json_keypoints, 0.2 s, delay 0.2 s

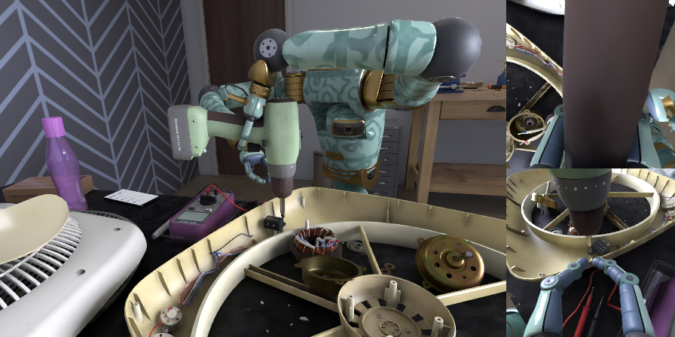R 403 58 107, 23 85 -47, 97 -26 0, 3, tips 0 -7 97, 0 7 97. L 476 77 195, 28 -26 -92, -62 -79 3, 0, tips 0 8 91, 0 4 94. Camera 787 506 323, -59 -75 -31, -77 63 -5
{"right": {"points": [375.2, -44.6, 164.2, 391.5, 60.5, 107.4, 413.8, 54.5, 107.4], "thumb": [0.0, -7.2, 96.8], "index": [0.0, 6.8, 96.6]}, "left": {"points": [442.5, 107.4, 305.9, 470.2, 68.7, 195.3, 482.6, 84.4, 194.7], "thumb": [0.0, 8.2, 91.4], "index": [0.0, 4.4, 94.3]}}

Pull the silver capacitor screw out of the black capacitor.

{"right": {"points": [375.3, -44.4, 164.2, 391.4, 60.7, 107.4, 414.0, 54.6, 107.4], "index": [0.0, 6.5, 96.5]}, "left": {"points": [441.4, 107.7, 320.0, 469.1, 68.9, 209.4, 481.5, 84.6, 208.8], "thumb": [0.0, -15.7, 72.5], "index": [0.0, 37.4, 44.3]}}
